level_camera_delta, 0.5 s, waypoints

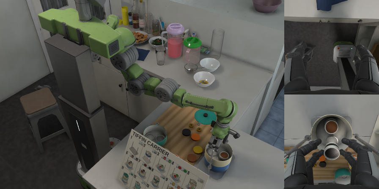R 333 1108 861, -1 100 0, -64 -1 -77, 52, tips 19 -34 147, 18 34 146, -18 29 148, -18 -29 148. L -244 1102 1764, 0 100 0, 77 0 -64, 126, tips 18 74 147, 18 -74 147, -18 -74 147, -18 74 147. Base. Camera 1253, -3 66 75, 100 5 0

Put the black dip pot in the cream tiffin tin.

R501512499500500498499i500500500m500495499r500505499 L500500500500500500500 B500500500
